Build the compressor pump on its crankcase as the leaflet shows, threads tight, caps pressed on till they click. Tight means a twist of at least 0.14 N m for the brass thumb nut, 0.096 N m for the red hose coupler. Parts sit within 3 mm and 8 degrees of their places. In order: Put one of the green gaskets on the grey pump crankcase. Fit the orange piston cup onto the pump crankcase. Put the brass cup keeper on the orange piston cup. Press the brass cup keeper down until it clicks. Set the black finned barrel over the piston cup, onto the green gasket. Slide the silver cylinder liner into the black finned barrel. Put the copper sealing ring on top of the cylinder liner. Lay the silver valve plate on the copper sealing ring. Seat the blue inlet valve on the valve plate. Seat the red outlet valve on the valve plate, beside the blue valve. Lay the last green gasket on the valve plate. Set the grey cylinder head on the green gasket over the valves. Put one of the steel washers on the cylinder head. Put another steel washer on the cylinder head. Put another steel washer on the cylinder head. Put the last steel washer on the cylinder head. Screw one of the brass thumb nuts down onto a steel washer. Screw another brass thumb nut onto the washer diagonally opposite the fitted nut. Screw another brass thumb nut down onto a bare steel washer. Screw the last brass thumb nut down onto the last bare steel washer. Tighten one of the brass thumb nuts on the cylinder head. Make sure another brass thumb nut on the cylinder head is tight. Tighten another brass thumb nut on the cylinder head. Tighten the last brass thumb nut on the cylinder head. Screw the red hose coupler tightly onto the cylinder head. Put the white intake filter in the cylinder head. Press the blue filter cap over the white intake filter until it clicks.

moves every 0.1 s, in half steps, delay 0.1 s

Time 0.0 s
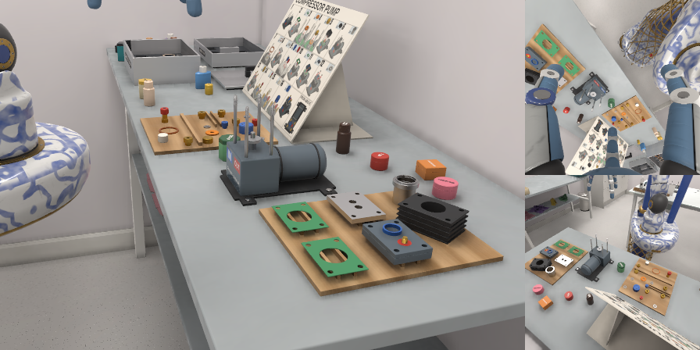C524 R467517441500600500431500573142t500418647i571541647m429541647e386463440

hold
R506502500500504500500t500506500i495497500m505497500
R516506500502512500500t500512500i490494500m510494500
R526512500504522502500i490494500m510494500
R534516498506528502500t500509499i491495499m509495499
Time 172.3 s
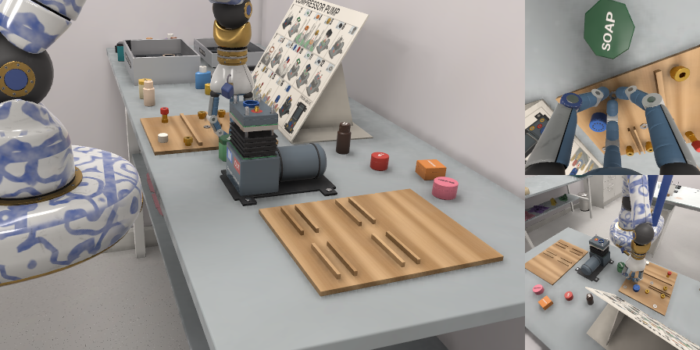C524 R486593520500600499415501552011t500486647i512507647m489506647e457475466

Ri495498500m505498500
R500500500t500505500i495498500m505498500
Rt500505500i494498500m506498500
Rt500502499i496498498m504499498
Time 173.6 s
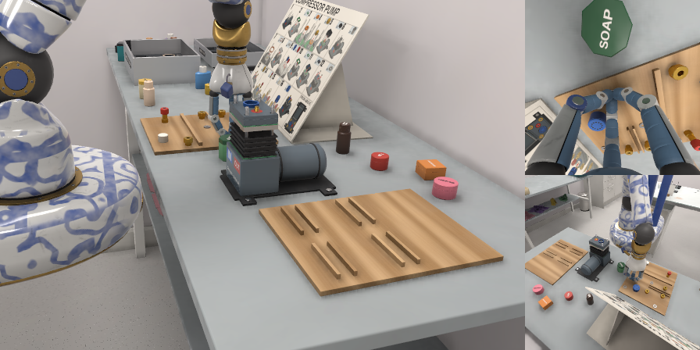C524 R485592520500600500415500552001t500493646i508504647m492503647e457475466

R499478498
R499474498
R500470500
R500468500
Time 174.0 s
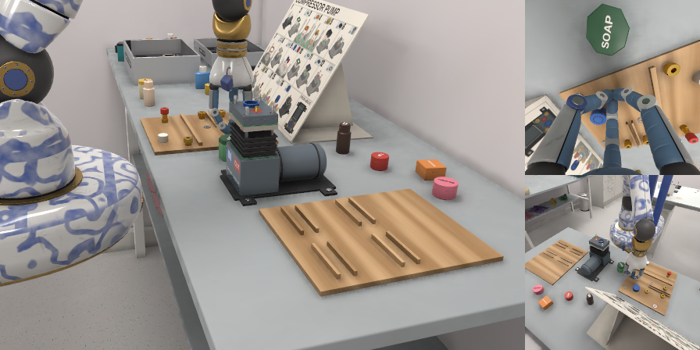C524 R485588520500600500415500552001t500493646i508504647m492504647e455474464

R498480501
hold
R500500500
hold
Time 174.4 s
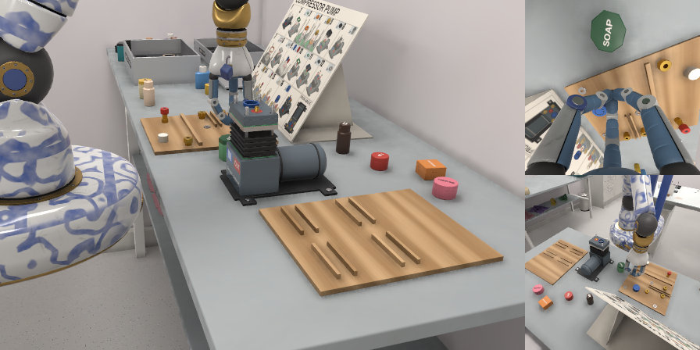C524 R485584520500600500415500552001t500493646i508504647m492504647e454472463

R501498497500502500500
R502488486500506500500
R504474470500512500500
R504458452500520500500
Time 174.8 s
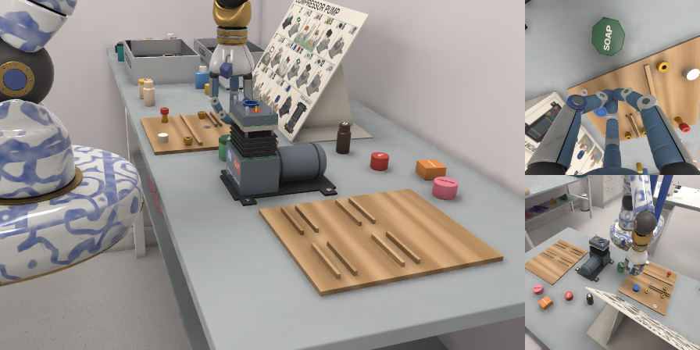C524 R485583519500600500416500554001t500493646i508504647m492504647e453471462

R505446438500526500500
R505440429500530500500
R506436427500530500500
R508436426499530503500
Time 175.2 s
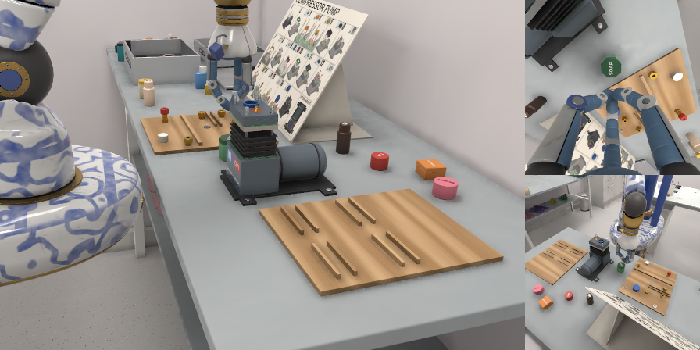C524 R487570504501600500430500571001t500493646i508504647m492504647e444464453

R508436426499532503500
R507436424498532501500
R505438425498532501500
R506452431498530501500
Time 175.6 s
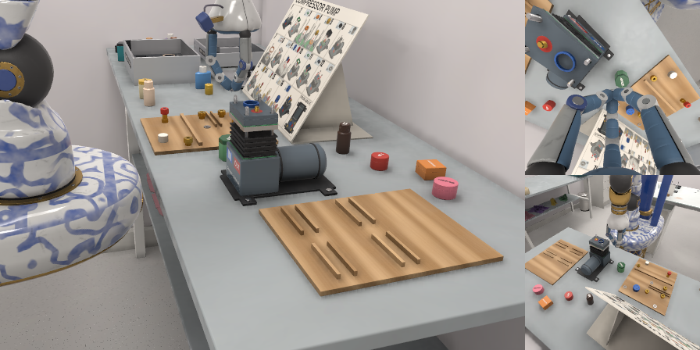C524 R489556488500600500448500586001t500493646i508504647m492504647e430460444

R507468438500526500500
R506484451500520500500
R505496467498514501500
R503500483
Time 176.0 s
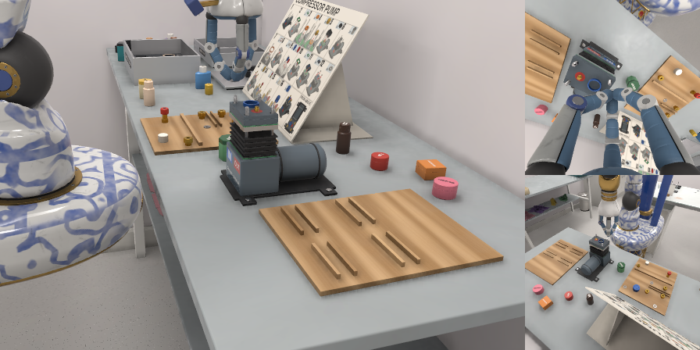C524 R490550476500600501465499594001t500493646i508504647m492504647e422458440

R500500496498502501500
hold
hold
hold
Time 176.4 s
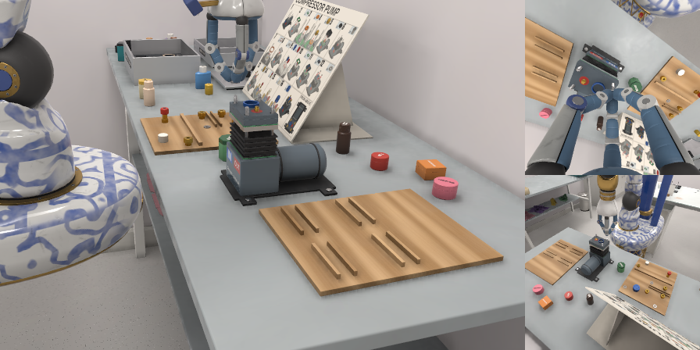C524 R490550474500600500467500594001t500493646i508504647m492504647e422458440

R500504500
R500510500
R500512500
R500510500
R500510500
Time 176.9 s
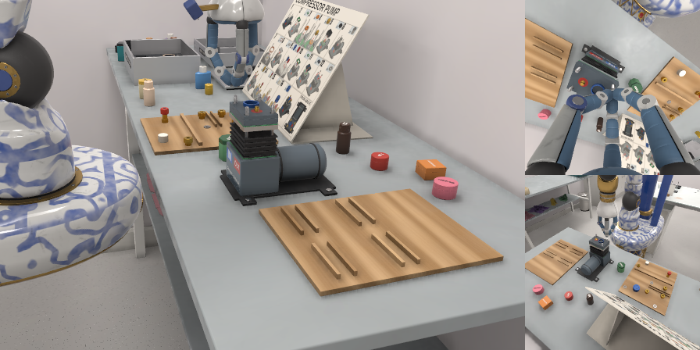C524 R490552474500600500467500594001t500493646i508504647m492504647e423458440

R498510501
R498510501
R500510500
R500510500
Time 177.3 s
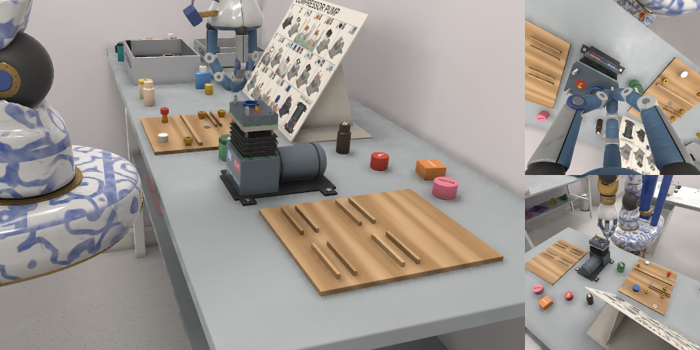C524 R490554475500600500467500594001t500493646i508504647m492504647e423458440

R500508500
R500508500
R500510500
R500500500
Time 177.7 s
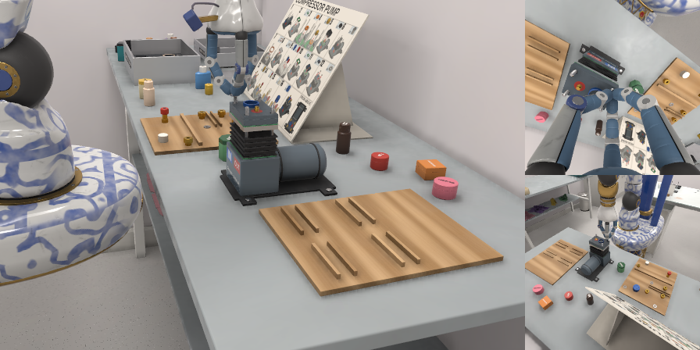C524 R490555475500600500467500594001t500492646i508504647m492504647e424458441

hold
hold
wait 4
R501500497
R501502497
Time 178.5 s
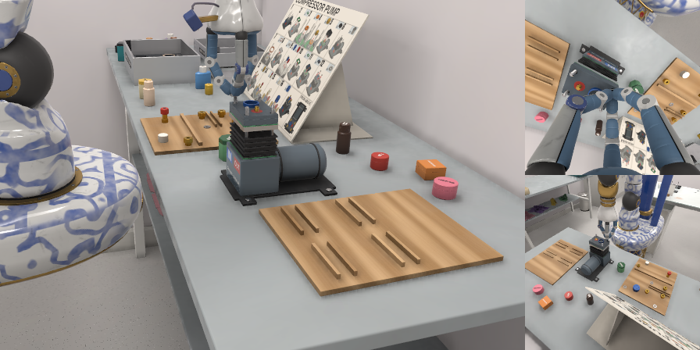C524 R490555475500600500467500594001t500492646i508504647m492504647e424458441

R502502499
R501502502
R502502504
hold
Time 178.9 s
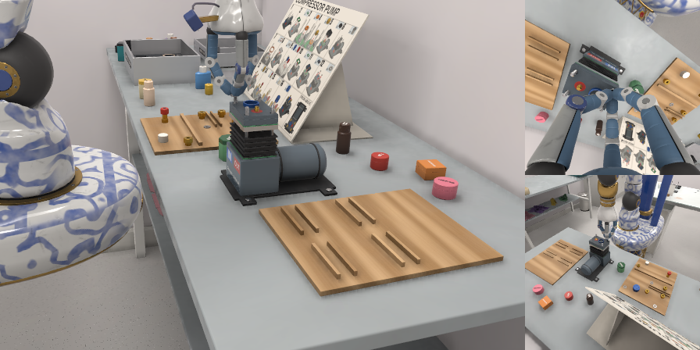C524 R490555475500600500467500594001t500492646i508504647m492504647e424458441

R498502501
hold
R497502499
hold
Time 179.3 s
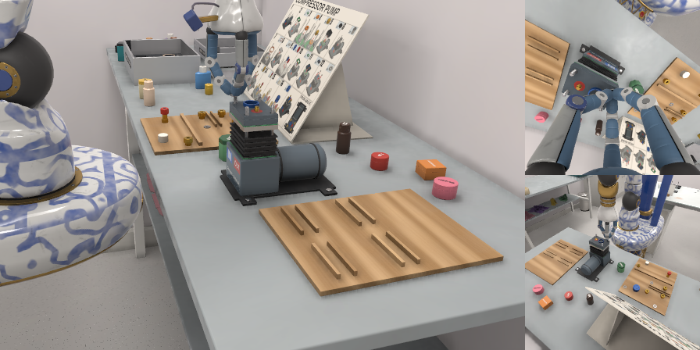C524 R490555475500600500467500594001t500492646i508504647m492504647e424458441

R498502496
R501502497
R504502498
hold
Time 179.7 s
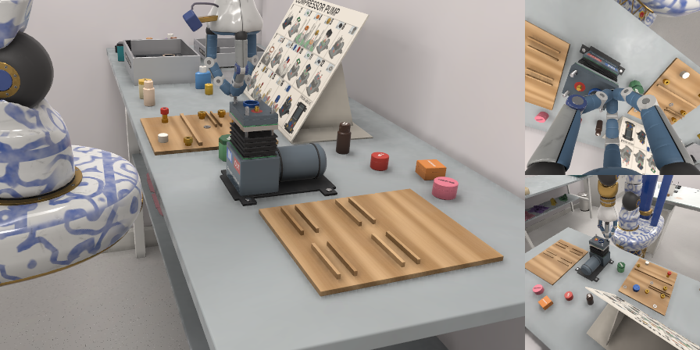C524 R490555474500600500467500594001t500492646i508504647m492504647e424458440

R503502501
R502500499
R502502499
hold
hold
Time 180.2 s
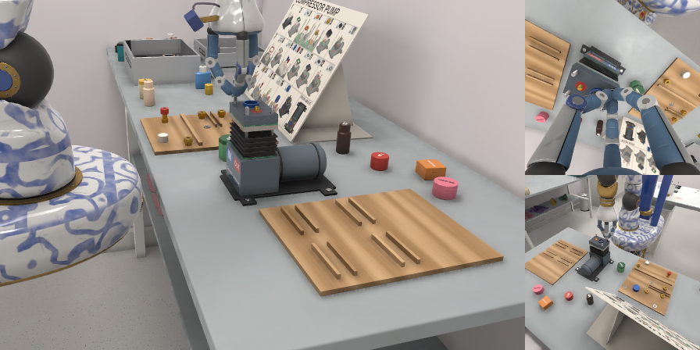C524 R490555474500600500467500594001t500492646i508504647m492504647e424458440

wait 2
R503504501
R503506501
R501508502
R500510500
R500500500
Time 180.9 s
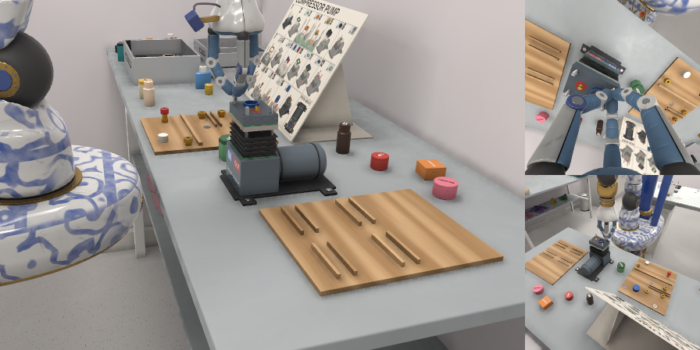C524 R490555474500600500467500594001t500492646i507504647m492504647e425458441

hold
hold
hold
hold
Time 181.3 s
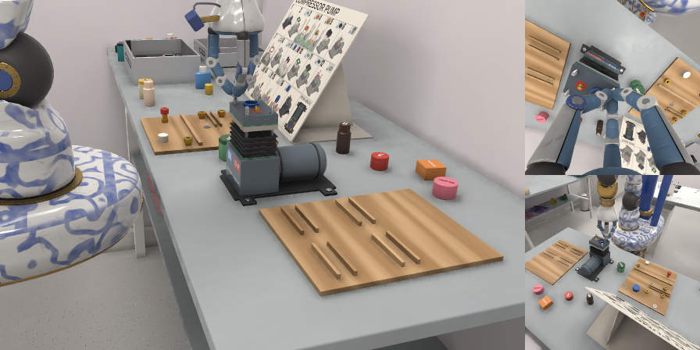C524 R490555474500600500467500594001t500492646i507504647m492504647e425459441

hold
R500488500
R500478500498500501500
R500482500
hold
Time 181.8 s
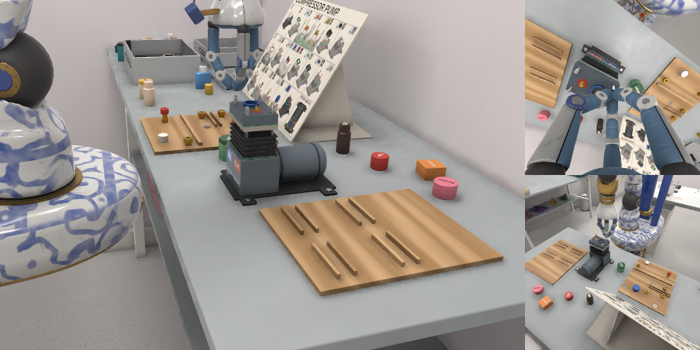C524 R490553474500600499467501594001t500492646i507504647m492504647e424458440

hold
hold
R498502501
R498506501
R497506503
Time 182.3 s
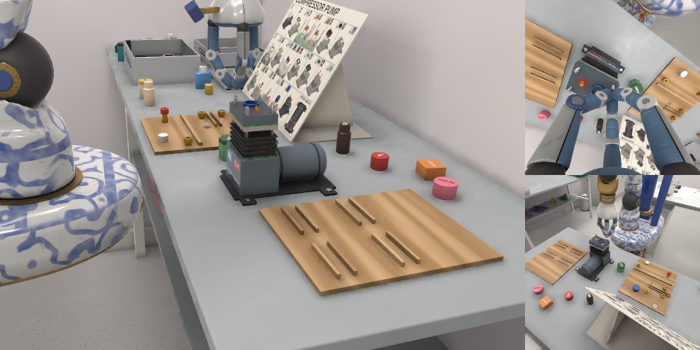C524 R490553475500600499467501594001t500492646i507504647m492504647e424458440

R497508503
R498508501
R500508500
R500508500
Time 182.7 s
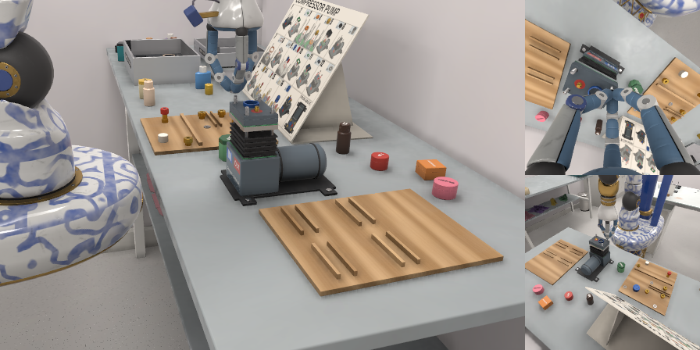C524 R490554475500600499467501594001t500492646i507504647m492504647e424458441

R500508500
R500508500
R500508500
hold
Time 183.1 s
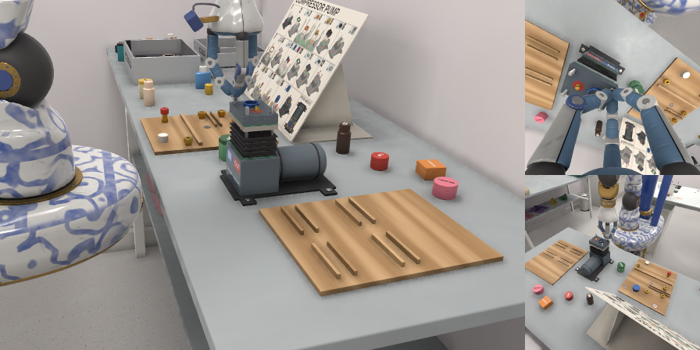C524 R490556475500600499467501594001t500492646i507504647m492504647e425459441

R499502498
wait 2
Ri489494493
Rt500505497i493496495m507496495
Rt500496499i502501498m499501498
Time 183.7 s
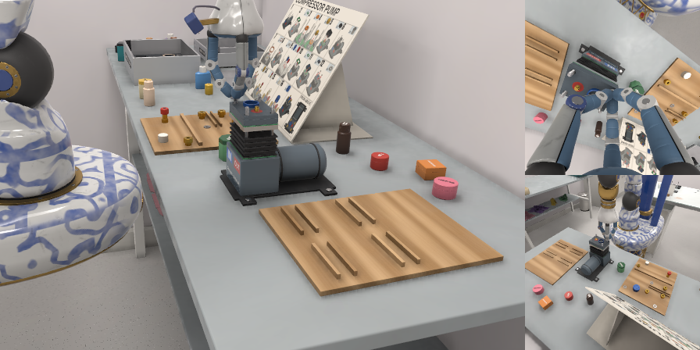C524 R490557475500600499467501594001t500492646i507504647m492504647e425459441

Rt500491500i508504500m493505500
Rt500490501i509505501m492505501
Ri507504501m493505501
Rm496502500
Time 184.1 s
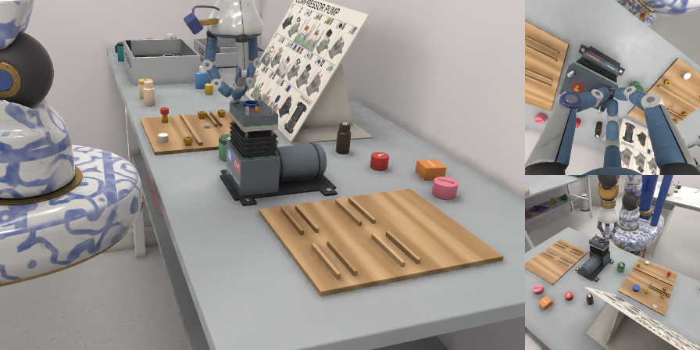C524 R490557475500600499467501594013t500485646i512507646m488507646e425459441

Ri501501500m499501500
hold
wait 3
R501496502
R501478502
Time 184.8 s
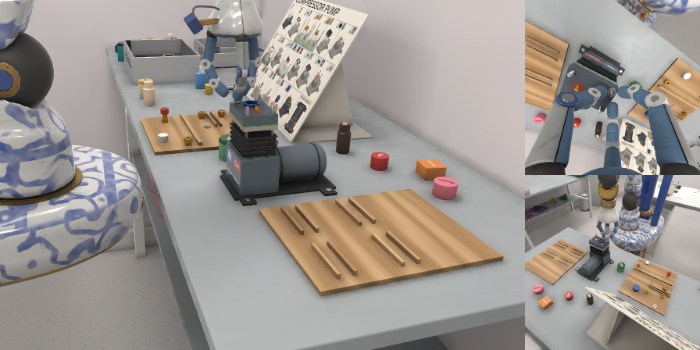C524 R490557475500600499467501594020t500482647i515509646m484509647e425459441

R501464508500496500500
R507484539500482500500
R517514571500466500500
R523532589500458500500
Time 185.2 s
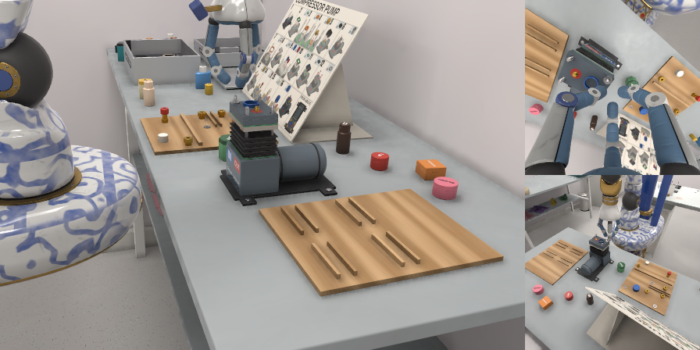C524 R491553481500600499458501591020t500482647i515509646m484509647e426459441

R520538592500458500500
R518542593502456499500
R520546592502456499500
R520554588502460499500
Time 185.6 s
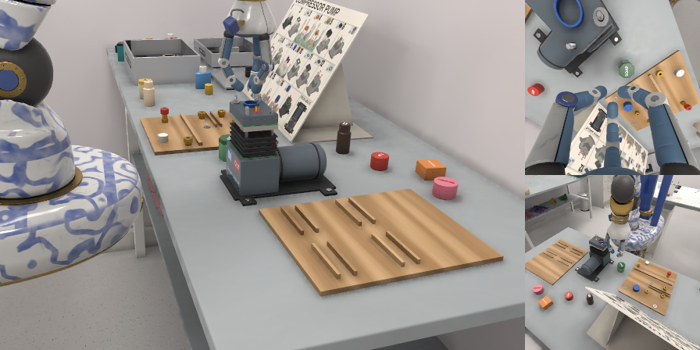C524 R495562501500600499430501572020t500482647i515509646m484509647e441463449

R519560581502462499500
R517564571502466499500
R514562560502472499500
R510550546502480499500
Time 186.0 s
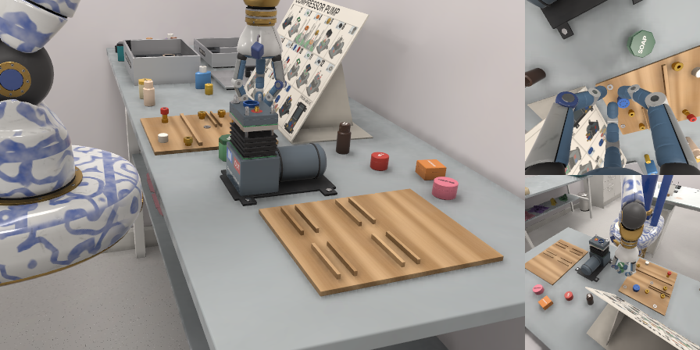C524 R499575518499600499414500550020t500482647i515509646m484509647e456472459

R508534532502486499500
R503518516502492499500
hold
hold
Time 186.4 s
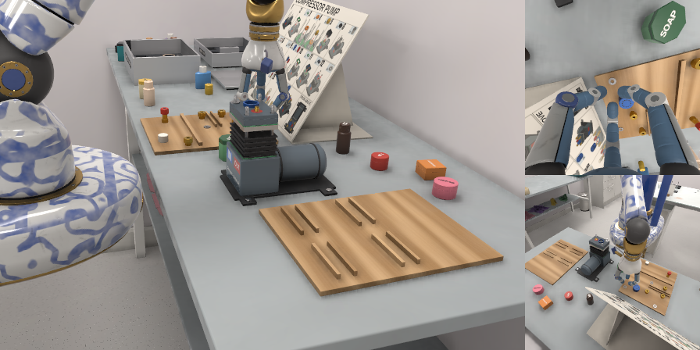C524 R500581524499600499409500542020t500482647i515509646m484509647e462478465

hold
R501510497501494497500
R501524497501488497500
R501534497500490500500
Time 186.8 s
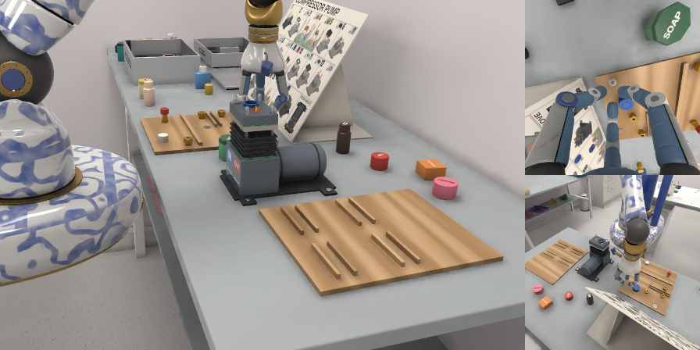C524 R501583524501600500408501539020t500482647i515509646m484509647e462478465

R502542499
R502540499500498500500
R500534500
R500518500
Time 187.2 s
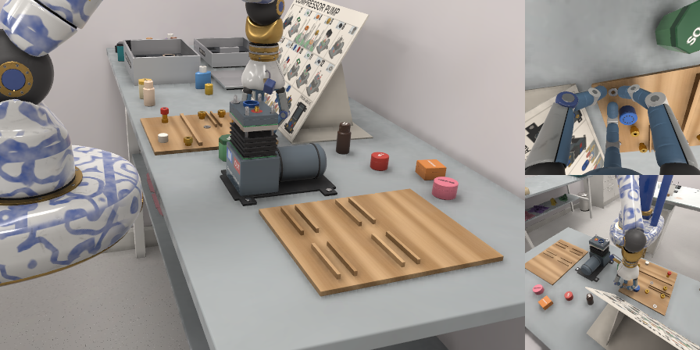C524 R501591524500600500407500536020t500482647i515509646m484509647e465482467

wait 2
Rt500505500i496498500m504497500
hold
Rt500506500
R499502498t500506500i496497500m505497500
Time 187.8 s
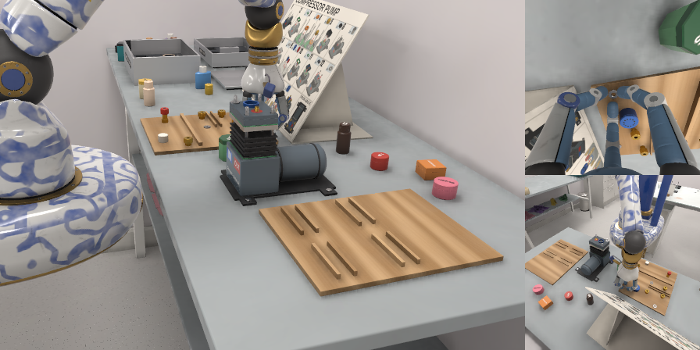C524 R501593524500600500407500536016t500485647i513508647m485509647e466482467

Rt500505500i496498500m505497500
Rt500506499i496498500m506497499
Rt500506500i495498500m507496499
R500502496i496497500m507496499
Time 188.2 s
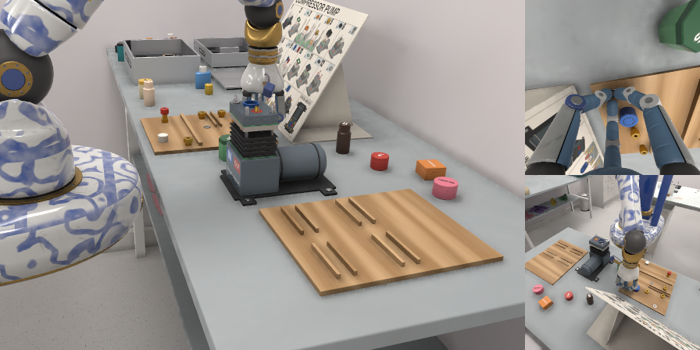C524 R501592524500600500407500536007t500491647i509505647m487508648e466482467

Ri496497500m506496499
Ri498498499
Rt500505497i495496496m506497496
Rt500509495i490493493m511494493
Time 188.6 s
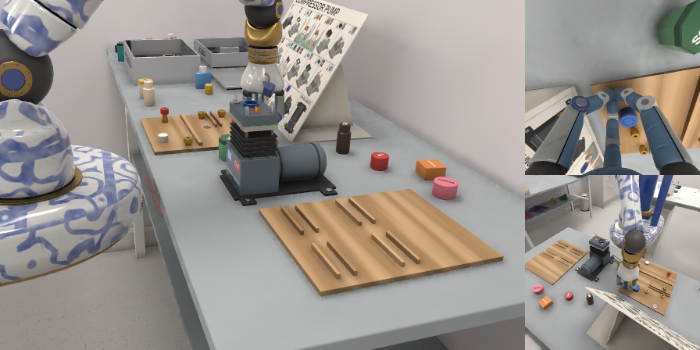C524 R501592524500600500407500536000t500494648i507505648m492505648e466482467

Rt500512494i487492492m513492492
R499500498t500511494
hold
R500502500
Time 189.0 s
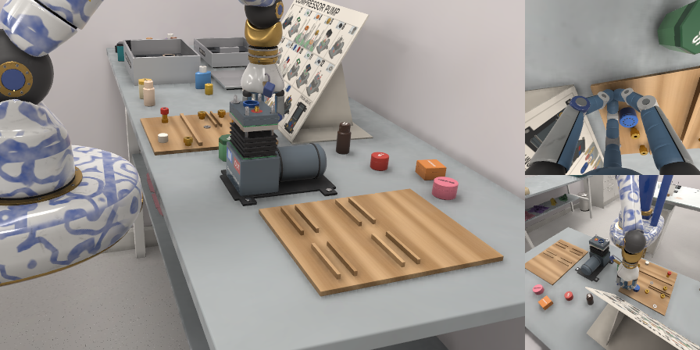C524 R501592524500600500407500536000t500494647i507505647m492505647e466482467

hold
hold
R500494500
R500486500
R500478500
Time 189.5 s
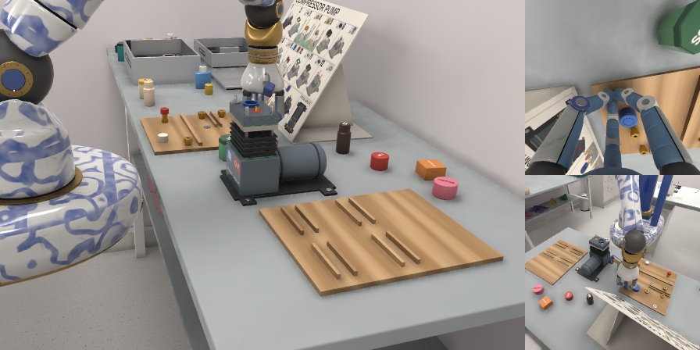C524 R501592524500600500407500536000t500494647i507505647m492505648e465482467

R500474500
R500470500
R499468498
R502480499
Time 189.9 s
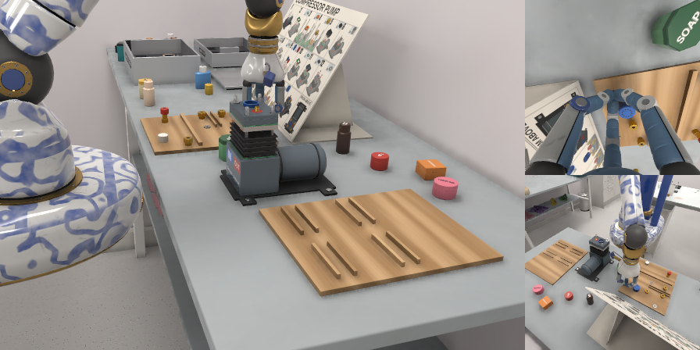C524 R501586524500600500407500536000t500494647i507505647m492505648e464480466

R500494500
R500500500
hold
R501498497
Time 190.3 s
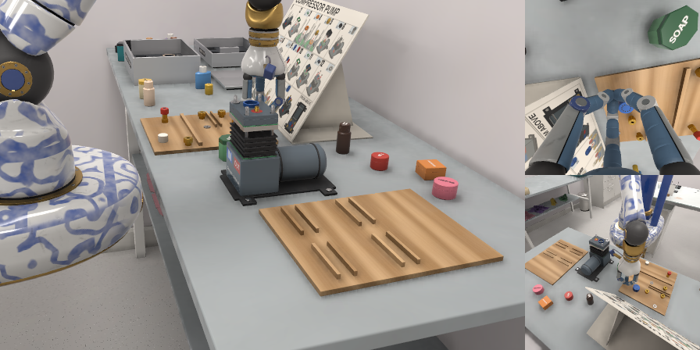C524 R501584524500600500407500536000t500494647i507505647m492505648e463479465

R500488485500506500500
R499474470500512500500
R498458452500520500500
R499446439500524500500
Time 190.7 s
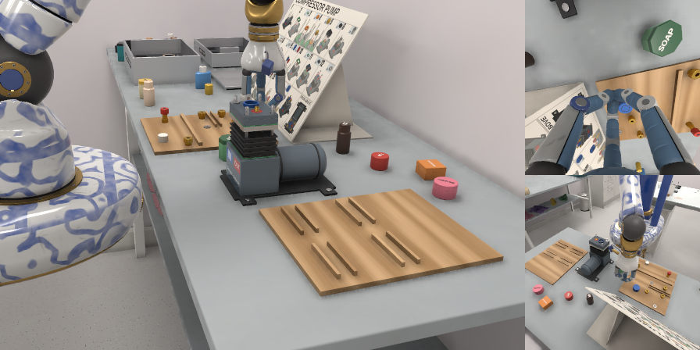C524 R501581521501600500408500540000t500494647i507505647m492505648e461476462

R499440430499528503500
R498436428499530503500
R500436428498530501500
R499436426498530501500
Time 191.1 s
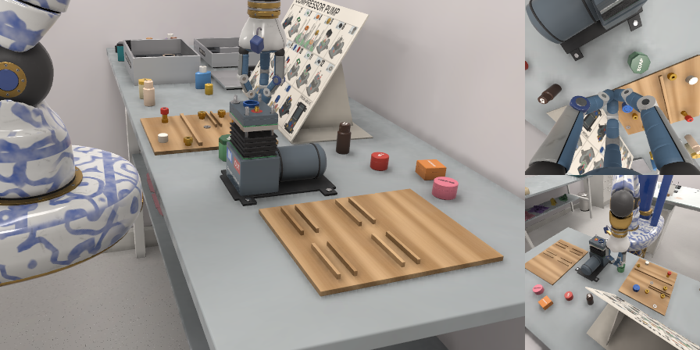C524 R501568506500600500419500558000t500494647i507505647m492505648e451468453

R499436426498530501500
R499438426498528501500
R497450431499528503500
R498468437499526503500
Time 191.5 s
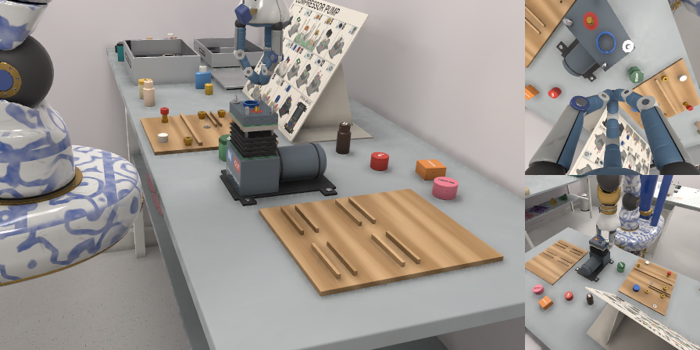C524 R501553488500600500436500577000t500494647i507505647m492505648e439462445

R502484451498520501500
R500494467500514500500
R501500482
hold
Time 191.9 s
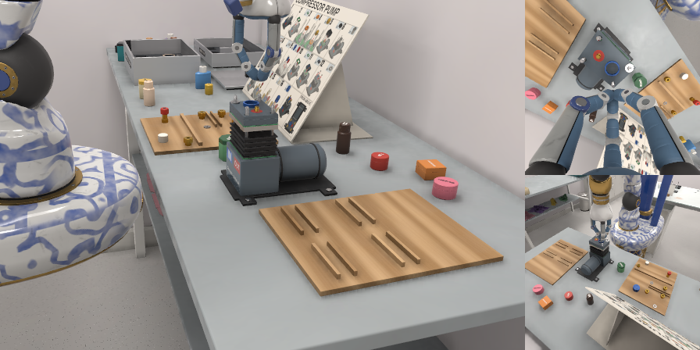C524 R500550478500600500447500585000t500494647i507505647m492505648e433460442

R500500500498500501500
hold
hold
R500504500
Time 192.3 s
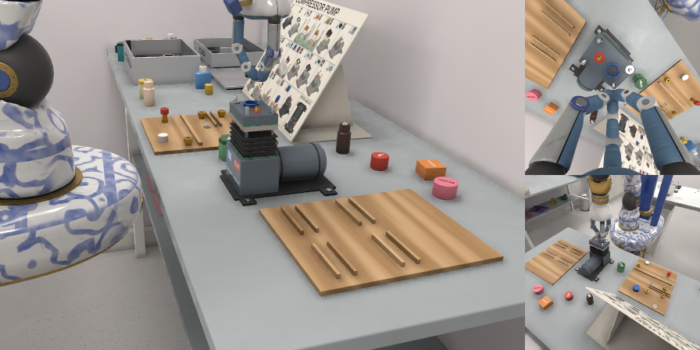C524 R500550478500600499447500585000t500494647i507505647m492505648e433460442

R499508503
R499508503
R498508501
R498510501
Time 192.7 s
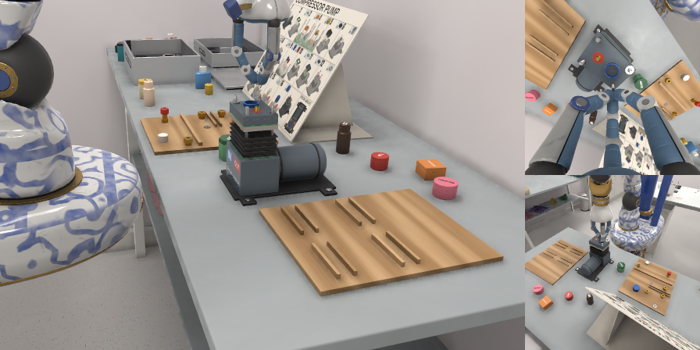C524 R500551478499600499447500585000t500494647i507505647m492505648e433460442

R500510500
R500510500
R500510500
R500508500
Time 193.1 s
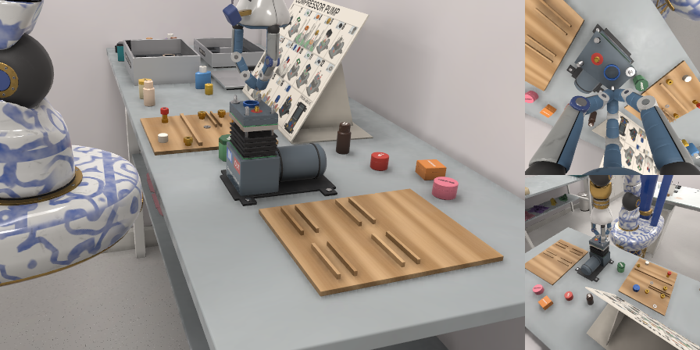C524 R500553478499600499447500585000t500494647i507505647m492505648e434460442

R500508500
R500508500
R500506500
R500508500
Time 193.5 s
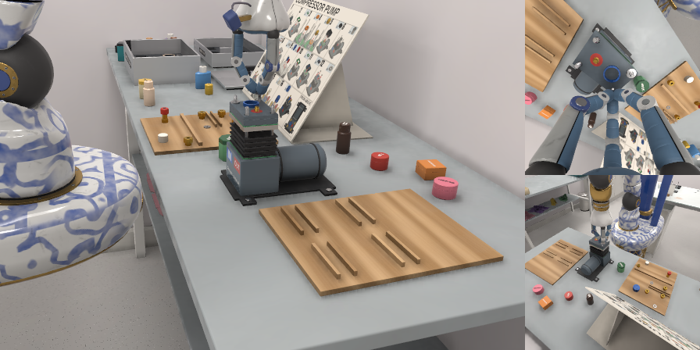C524 R500555478500600499447500585000t500494647i507505647m492505648e435460442

R500508500
R500504500
hold
hold
Rt500509495i489492493m512493493
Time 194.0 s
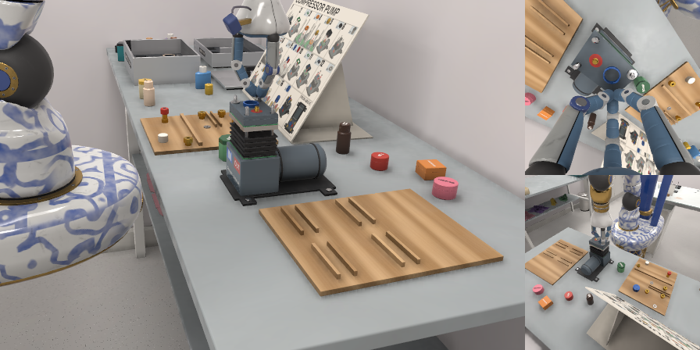C524 R500557478500600499447500585000t500495647i507505647m492505648e435461442

Rt500500498i497497496m504497496
Rt500490499i506502498m495502498
Rt500487500i509504499m492504499
Rm491505500
Rm494504501
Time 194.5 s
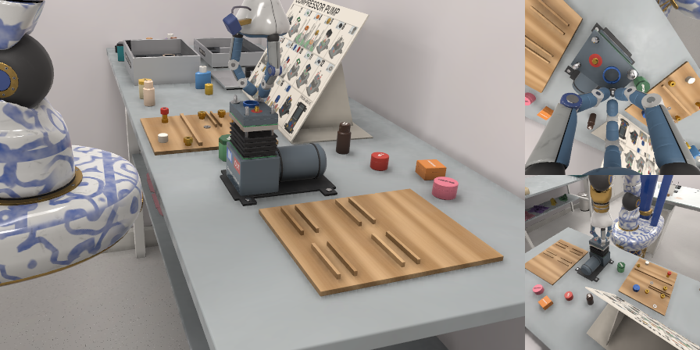C524 R500557478499600499447500585013t500485647i512507646m487507646e435461442

Rt500498500
hold
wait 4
R498488501
R497466503
